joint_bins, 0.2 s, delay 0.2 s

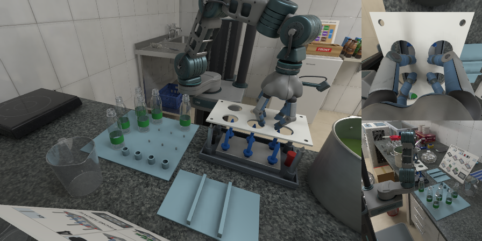R joints 17 -78 19 90 0 71 108, 417 302 171, 0 0 -100, 68 -73 0, 39, tips 0 -29 157, 29 0 157, 0 29 157, -29 0 157. Torso joints 577. Base. Camera 980 218 484, -78 -32 -55, -38 92 1

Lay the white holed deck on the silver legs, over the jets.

128 128 130 129 128 126 128 38 128 128 128 128 128 128 128 128 128 128 128 129 128 128 128 128
